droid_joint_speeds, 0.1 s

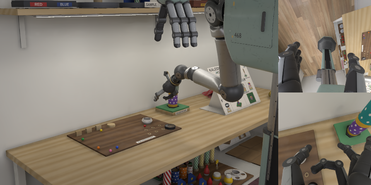R joints -16 -1 90 102 -31 -53 119, 51 -764 127, 11 -66 -74, -99 -17 0, 72, tips 0 -46 145, 23 104 128, 0 44 147, -23 -22 98. L joints 145 20 -120 104 -71 47 -102, 476 100 552, 0 0 -100, 0 -100 0, 126, tips 0 76 145, 23 -74 147, 0 -74 147, -23 -74 147. Torso joints 878. Base. Camera 893 872 634, -38 -89 -25, -92 39 0

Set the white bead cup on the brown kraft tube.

[0.12, -0.33, -0.94, 0.02, 1.62, 0.43, -0.77, 0.42, 0.000, 0.000, 0.000, 0.000, 0.000, 0.000, 0.000, 0.000, 0.000, 0.000, 0.000, 0.000, 0.00, -0.01, 0.00, -0.01, 0.00, 0.00, 0.00, 0.00, 0.000, 0.000, 0.000, 0.000, 0.000, 0.000, 0.000, 0.000, 0.000, 0.000, 0.000, 0.000, 0.000, 0.000, 0.000, 0.00]
